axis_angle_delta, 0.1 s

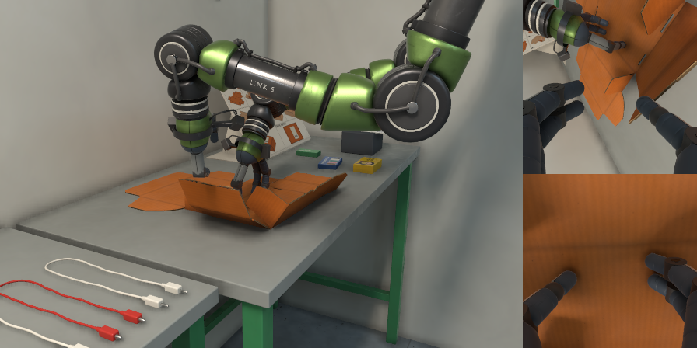R 601 18 19, 8 -1 -100, 0 -100 1, 71, tips 0 -43 144, 12 43 146, -12 47 145. L 572 223 170, 33 -72 -61, -25 56 -79, 53, tips 0 36 145, 12 -34 146, -12 -34 146. Base. Camera 39 954 387, 47 -84 -28, -87 -49 -1

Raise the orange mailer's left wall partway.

right position: 0.9 -0.1 3.7; rotation: -0.77 -0.10 0.63 1.4; gripper: 7.4; thumb: 0.0 -0.4 0.1; index: 0.0 0.3 0.0; middle: 0.0 -0.1 0.1
left position: -0.7 -2.7 1.8; rotation: -0.25 0.20 0.95 28.4; gripper: 7.2; thumb: 0.0 0.8 0.0; index: 0.0 -0.9 0.0; middle: 0.0 -0.9 0.0
base: 0.0 0.0 0.0
